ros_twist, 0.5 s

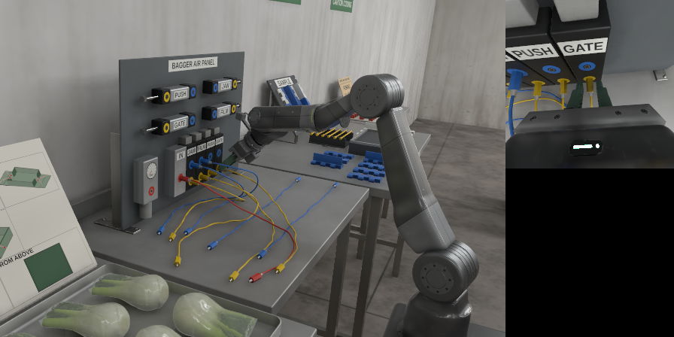R 753 -202 89, 71 1 -71, 0 -100 0, 24. Base. Camera 52 1123 538, 40 -87 -29, -90 -43 6

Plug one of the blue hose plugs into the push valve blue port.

twist: {linear: {x: -0.088, y: -0.056, z: 0.065}, angular: {x: 0.00, y: 0.00, z: -0.56}}
gripper: {position: 0.024}
cmd_vel: {linear: {x: 0.000, y: 0.000}, angular: {z: 0.000}}
